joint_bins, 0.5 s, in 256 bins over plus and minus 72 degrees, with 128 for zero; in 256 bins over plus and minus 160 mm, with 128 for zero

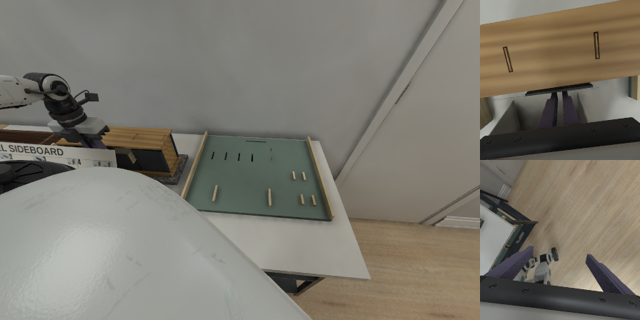R joints 123 80 -93 117 -70 114 -114, 330 -380 1121, 0 0 -100, -42 -91 0, 128. L joints 69 127 -89 95 -79 72 5, 125 679 933, 2 2 -100, 62 -78 0, 12. Torso joints 390. Base. Head 43 45. Camera 129 55 1362, 52 48 -71, 68 -73 0

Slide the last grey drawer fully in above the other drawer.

128 128 128 128 128 128 128 255 132 130 123 131 123 112 129 23 128 128 128 128 128 128
